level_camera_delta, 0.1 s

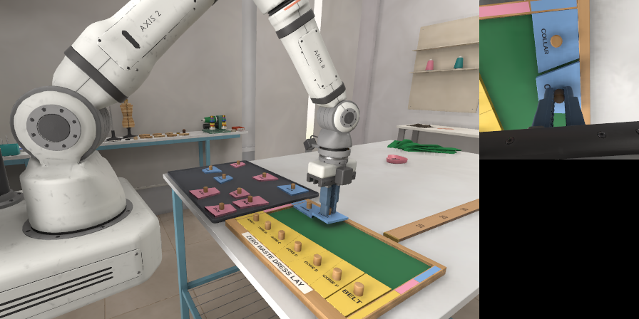R 214 277 582, 0 100 1, 88 0 48, 12. Base. Camera 318, 0 25 97, 100 0 0

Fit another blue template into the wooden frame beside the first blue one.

R499505500500500500488 B500500500
